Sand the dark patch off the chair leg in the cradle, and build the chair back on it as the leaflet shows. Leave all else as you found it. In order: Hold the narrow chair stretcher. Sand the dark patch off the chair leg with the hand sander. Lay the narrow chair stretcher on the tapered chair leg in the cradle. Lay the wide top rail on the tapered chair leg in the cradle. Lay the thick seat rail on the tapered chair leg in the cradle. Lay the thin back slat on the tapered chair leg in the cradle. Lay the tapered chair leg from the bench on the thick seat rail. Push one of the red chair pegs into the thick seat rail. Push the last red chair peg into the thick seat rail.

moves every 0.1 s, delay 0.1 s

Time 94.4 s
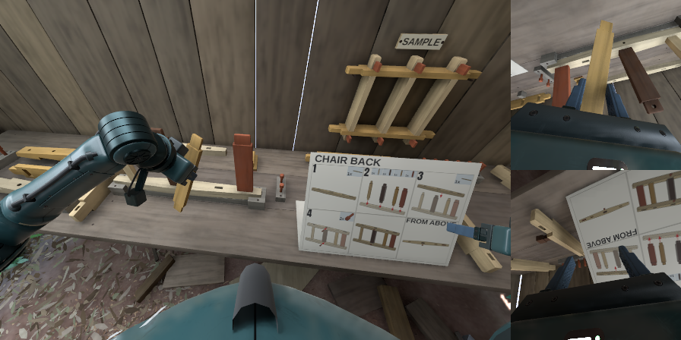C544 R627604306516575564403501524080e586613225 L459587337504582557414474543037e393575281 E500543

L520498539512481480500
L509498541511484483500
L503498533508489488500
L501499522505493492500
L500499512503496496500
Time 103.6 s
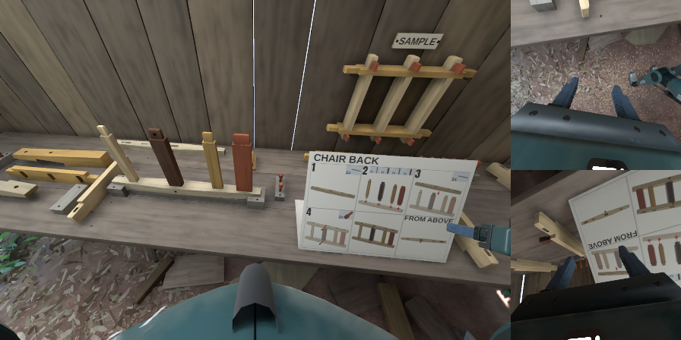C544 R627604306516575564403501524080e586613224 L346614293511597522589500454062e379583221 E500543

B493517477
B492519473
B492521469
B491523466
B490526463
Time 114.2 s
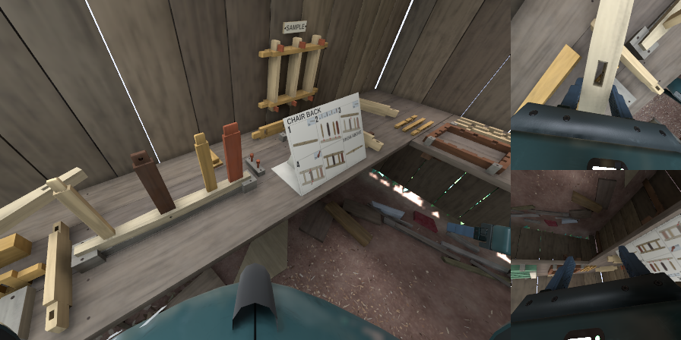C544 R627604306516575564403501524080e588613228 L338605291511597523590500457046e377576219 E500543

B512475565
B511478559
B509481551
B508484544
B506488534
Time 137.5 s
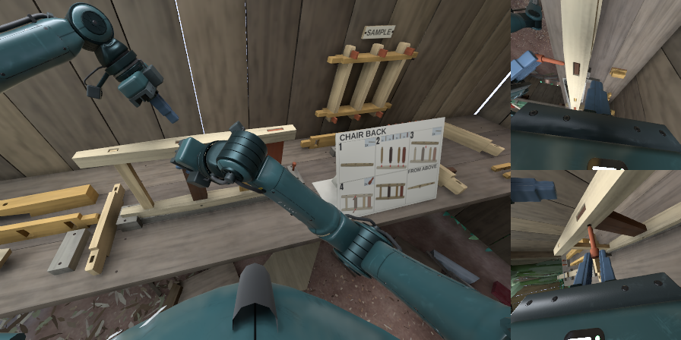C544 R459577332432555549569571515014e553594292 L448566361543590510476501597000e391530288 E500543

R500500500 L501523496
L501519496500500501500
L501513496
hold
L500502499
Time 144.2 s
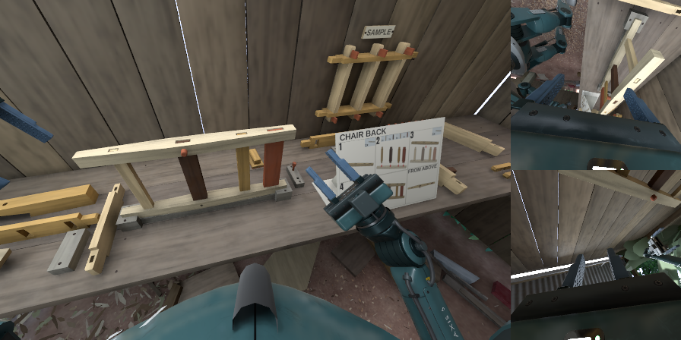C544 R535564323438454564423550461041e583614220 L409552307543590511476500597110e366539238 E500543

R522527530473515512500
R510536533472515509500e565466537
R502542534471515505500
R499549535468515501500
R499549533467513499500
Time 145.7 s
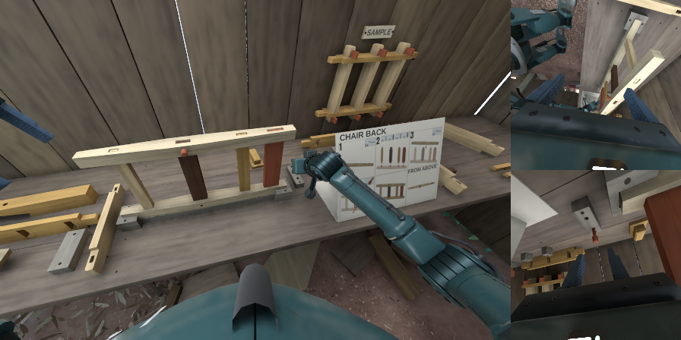C544 R541618382492564576401501490041e590594282 L409552307543590510476500597110e367538238 E500543

R501502514
R500501507
hold
hold
hold
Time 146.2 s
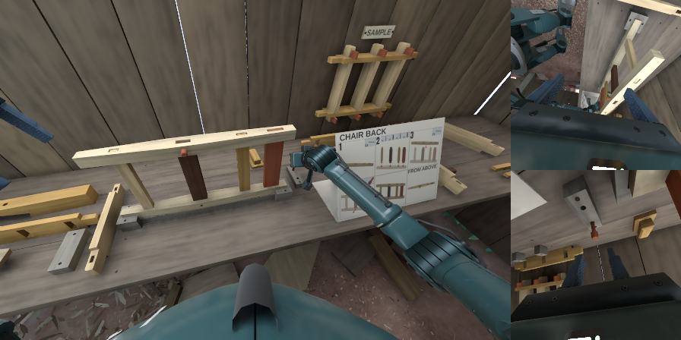C544 R541619390492564577401500490041e586593286 L409552307543590511476500597110e366538238 E500543

R498507510
R496514519499500500500
R495520519
R497522514
R499520509
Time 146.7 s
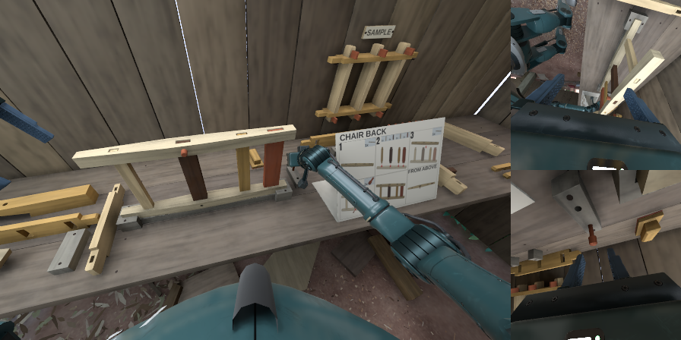C544 R539626396492565576401500490041e581592289 L409552307543590510476500597110e367538238 E500543

R499514505
R499507501
hold
hold
R501500500500499500460
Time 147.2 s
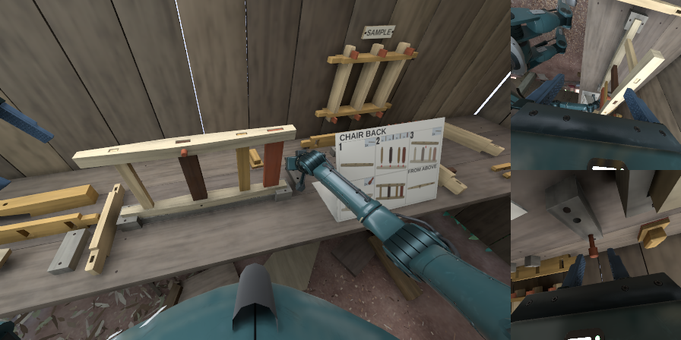C544 R539631398492564576401500490041e577593290 L409552307543590511476500597110e366538238 E500543

R500500500500499500460
R500499500500500500460
hold
hold
hold
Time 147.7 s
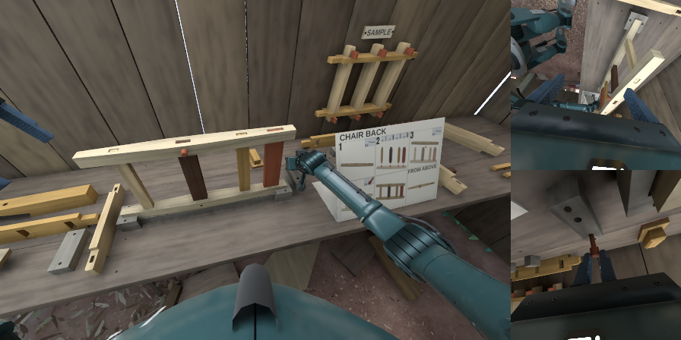C544 R539631398492564576401500489015e578593290 L409552307543590511476500597110e367538238 E500543

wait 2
R500495500
R500489500
R500484500e506494503
R500484500
R500487500
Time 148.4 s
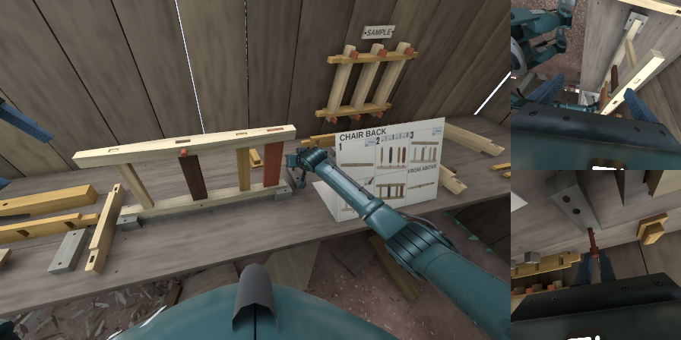C544 R539627398492564576401500489014e579591291 L409552307543590510476500597110e367538238 E500543

R501491498
R502495488
R504498477
R504499469
R504499465
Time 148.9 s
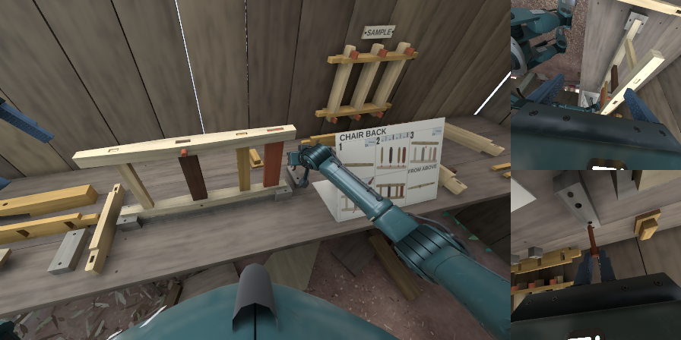C544 R540622393492564576401500489014e583592288 L409552307543590510476500597110e367538238 E500543

R505499453
R504498443501498498500e532509465
R498496444503491492500
R490494450505484485500
R484493458506479480500
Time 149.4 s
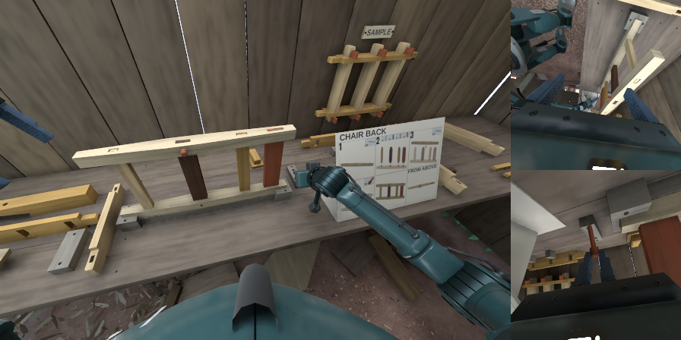C544 R541620368491563577401506484014e598597273 L409552307543590510476500597110e366538238 E500543

R481493464507477478500
R480493467508476477500
R479494469508476477500
R475497473507476477500
R472500479507477478500
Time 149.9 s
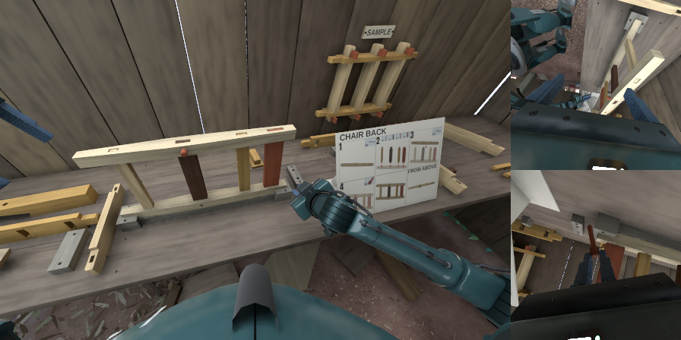C544 R530616346480556580431550448014e607592268 L409552307543590511476500597110e366538238 E500543

R467505486508476478500
R464509491508476478500e488498519
R461510493507476478500e484497523
R462510493507477478500e481497523
R462511493508477477500
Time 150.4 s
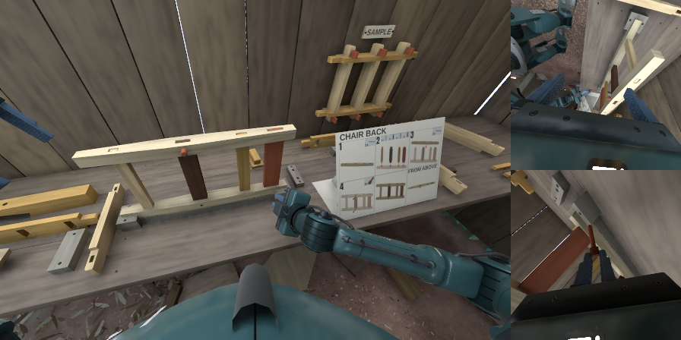C544 R513619340469555578478575438014e602591275 L409552307543590510476500597110e366538238 E500543

R462511493508476477500
R462511492507476477500
R463511492507477478500
R463511493507477478500
R463511493508476477500
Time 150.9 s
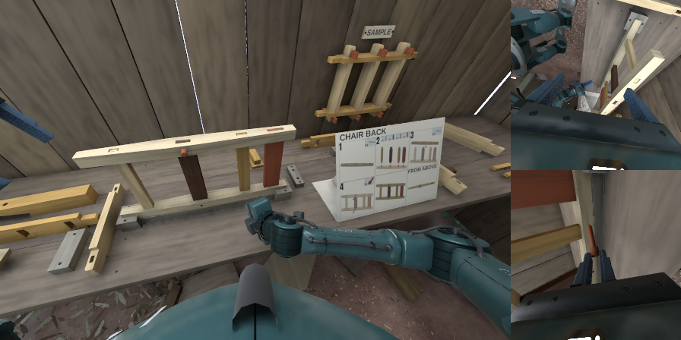C544 R491626335460559570542580457014e586588290 L409552307543590510476500597110e367538238 E500543

R462512493508476477500e466484526
R463512493507477478500
R464511493507477478500
R464511492507476477500
R468510493507479480500
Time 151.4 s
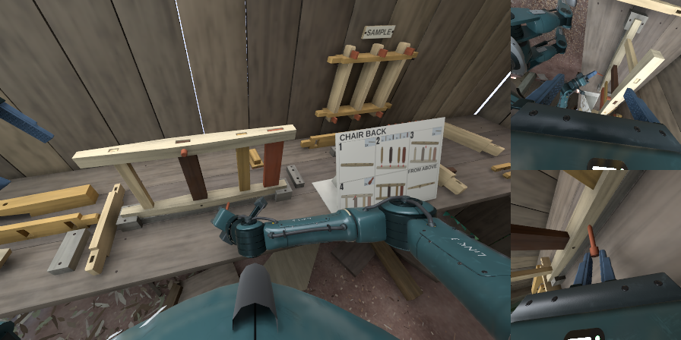C544 R472631331457566562580560492014e570581300 L409552307543590510476500597110e366538238 E500543

R473508495506483483500
R481506497504488488500
R488504498502492492500
R494502498501495496500
hold
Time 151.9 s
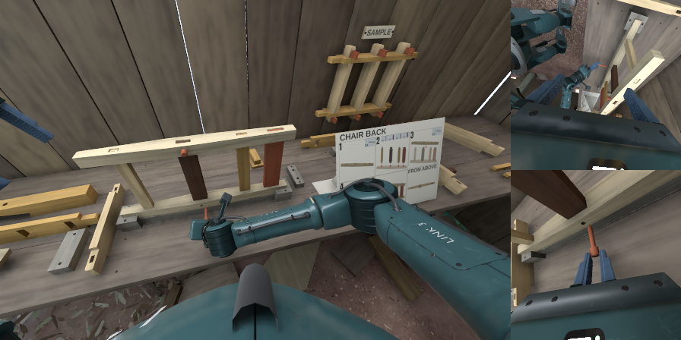C544 R459636328459572556591535522014e553575305 L409552307543590510476500597110e367538238 E500543

hold
hold
hold
R496498504499500500500
R493496507497501501500
R495496506
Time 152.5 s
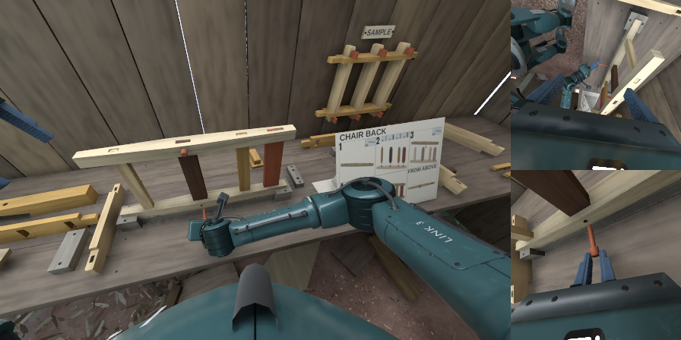C544 R458635329459572555591535523014e552574305 L409552307543590511476500597110e366538238 E500543

R498499502
hold
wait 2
R499501501
R498503503
R497504503
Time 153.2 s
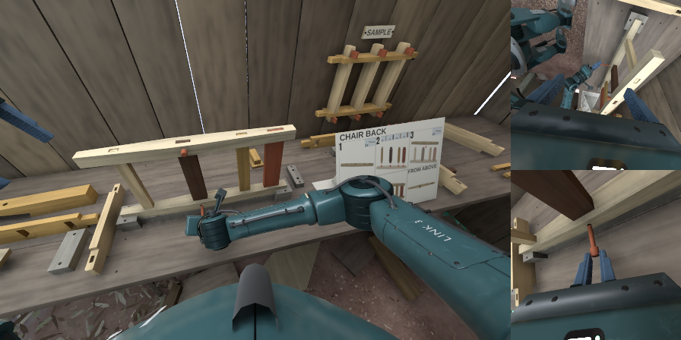C544 R457635330458573554591536522014e552574305 L409552307543590511476500597110e366538238 E500543

R498504502
R498502503
R499500505
R499499505
R499499506
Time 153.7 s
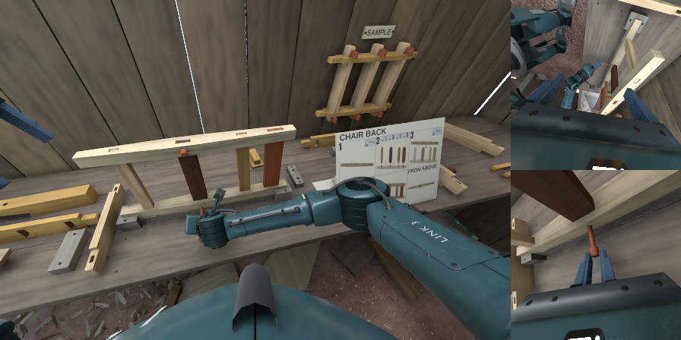C544 R456636332459573554591536521014e551574305 L409552307543590511476500597110e366538238 E500543

R499498507
R499498508
R498499509501500500500
R498499509
R499499508
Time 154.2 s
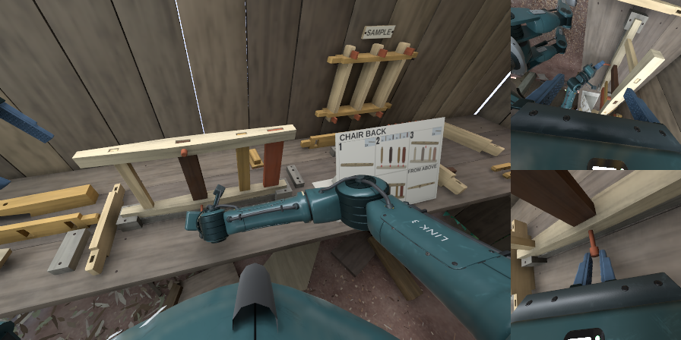C544 R455636334459573554591536522014e550574305 L409552307543590511476500597110e366538238 E500543

R499498509
R498498509
R498499509
R499499508
R499499509
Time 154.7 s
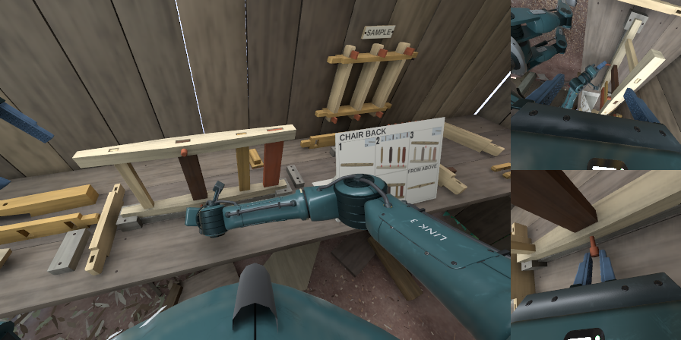C544 R454636338459573554591536522014e549573305 L409552307543590511476500597110e366538238 E500543

R499499509
R498498509
R498498509
R498499509
R499499510
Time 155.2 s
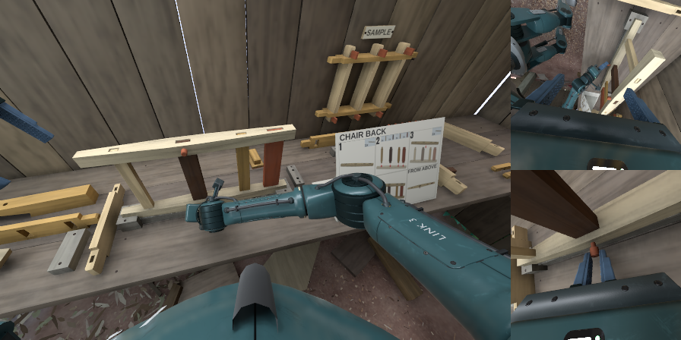C544 R453636340459574554591536522014e548572305 L409552307543590511476500597110e366538238 E500543

R499499510
R498498510
R498498509
R498498511
R498498513
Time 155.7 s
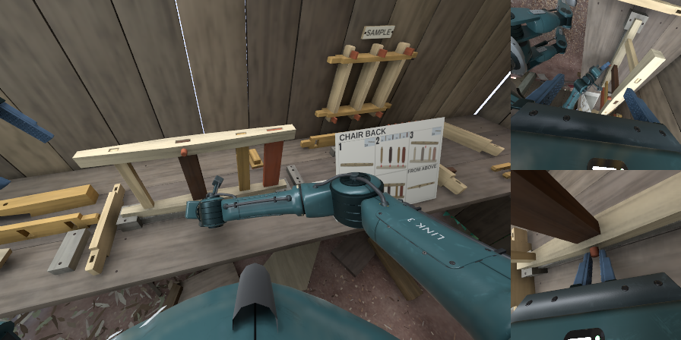C544 R453636342459574553591536522014e547572305 L409552307543590511476500597110e366538238 E500543

R500501501500500500500
R500499500501500500500
hold
hold
hold
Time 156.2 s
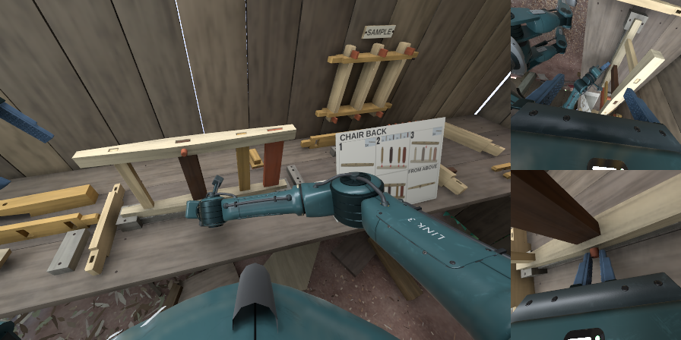C544 R453636342459574553591535522014e547572305 L409552307543590510476500597110e366538238 E500543

hold
R500499500501500500527
R500498500
R501499500501500501500
R501500500
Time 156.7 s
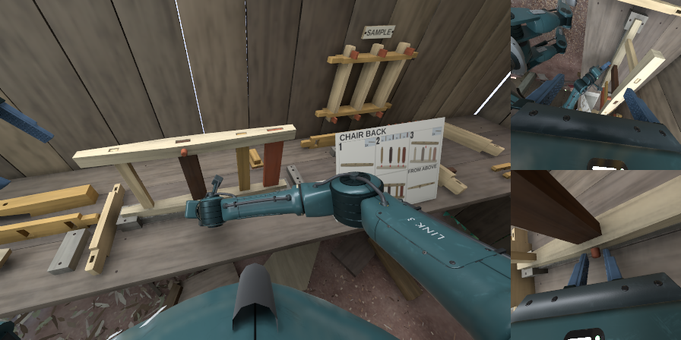C544 R453635343458573554591535522037e547572305 L409552307543590511476500597110e367538238 E500543

hold
hold
hold
R501499497
R502497491
R505491481
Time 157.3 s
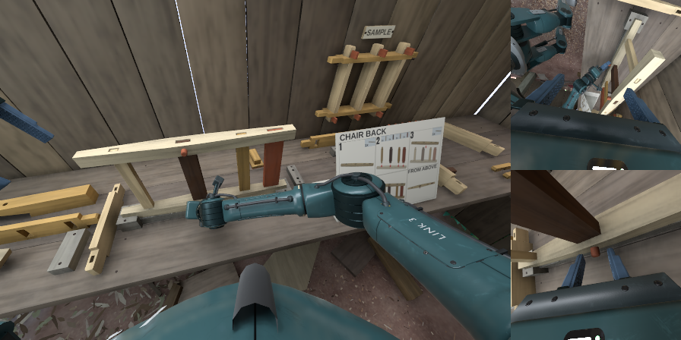C544 R453635341458573554591536522041e548572305 L409552307543590510476500597110e367538238 E500543

R508482469500501500540
R513476470500501500540
R517474483500500500540
R525467491500500499540
R534458492500500499540
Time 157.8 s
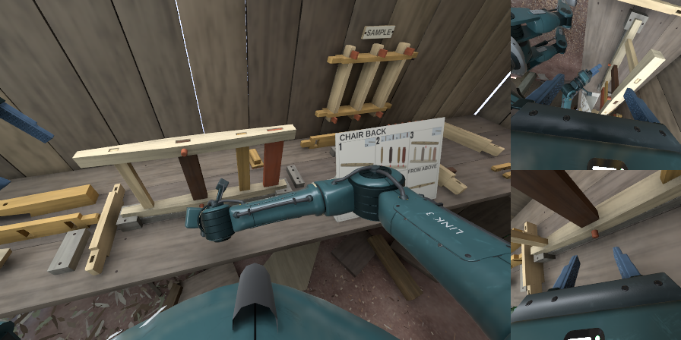C544 R460624330458573554591536522066e555569307 L409552307543590511476500597110e367538238 E500543

R536456491500500500539
R532461492
R524470494
R517479496
R509488498
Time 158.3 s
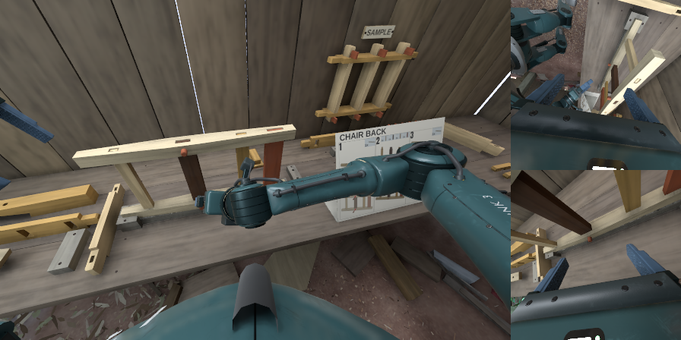C544 R476604326458573555591536522110e572558309 L409552307543590510476500597110e366538238 E500543

R504495500
R501499500
hold
hold
hold
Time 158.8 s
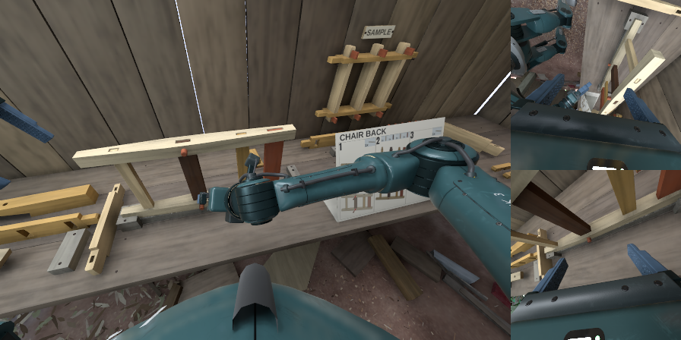C544 R478602326458573555591535522110e575556309 L409552307543590511476500597110e366538238 E500543

hold
hold
hold
hold
hold
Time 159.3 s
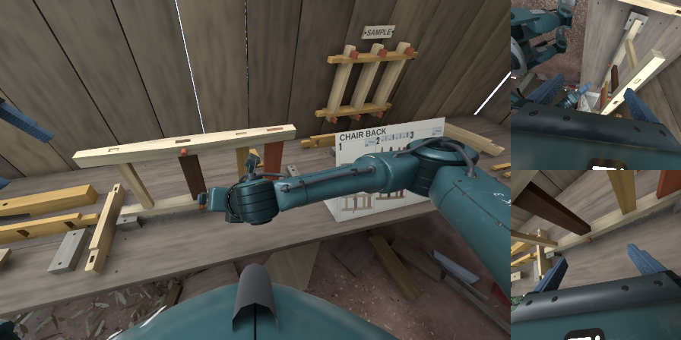C544 R478602326458573555591535522110e575556309 L409552307543590511476500597110e367538238 E500543

done
